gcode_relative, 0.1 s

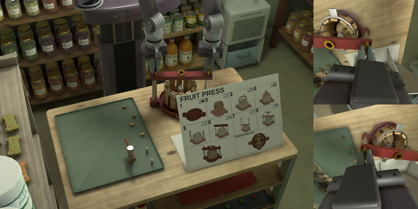R 385 -2 1087, 0 0 -100, -2 100 0, 9. L 458 210 1086, 1 0 -100, 43 91 0, 9. Base. Camera 1646 -447 2173, -68 25 -69, 34 94 1

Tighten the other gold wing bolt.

T1 G91 G1 X0.0 Y0.0 Z0.0 A0.0 B0.0 C-12.7 S0.0
T2 G91 G1 X0.0 Y0.0 Z0.0 A-0.1 B0.0 C-12.8 S0.0
